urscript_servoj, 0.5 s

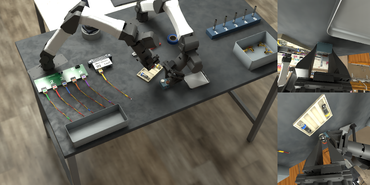R joints 41 32 74 43 87 51, 421 67 93, 35 37 -86, 9 90 42, 18. L joints 13 52 57 70 50 -88, 509 114 14, -14 -63 -76, 98 -21 -1, 39. Camera 1329 -773 1467, -47 40 -79, 62 79 3
servoj([0.7100, 0.5644, 1.2976, 0.7455, 1.5179, 0.8907]) # right
rq_move(195) # right
servoj([0.2352, 0.8998, 1.0025, 1.2239, 0.8670, -1.5351]) # left
rq_move(122) # left

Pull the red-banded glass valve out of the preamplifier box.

servoj([0.8670, 0.5176, 1.4317, 0.6100, 1.8572, 0.6537]) # right
rq_move(207) # right
rq_move(156) # left
